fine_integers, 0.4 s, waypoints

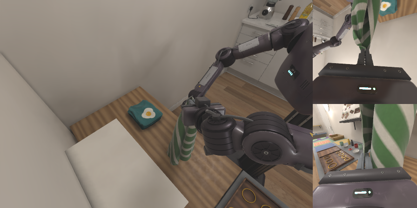R 527 115 1023, 2 100 -9, 100 -2 0, 2. L 579 149 1343, 7 -86 -50, 100 9 0, 2. Base. Camera 684 489 1725, 4 -66 -75, -100 -2 -3
52733,11459,102253,-12885,-12676,-11775,191,57950,14950,134274,15030,16387,-8685,176,0,0,0

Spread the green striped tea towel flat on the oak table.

52744,11345,102260,-12886,-12664,-11804,0,57931,14813,134324,15052,16382,-8682,0,1,2,-1
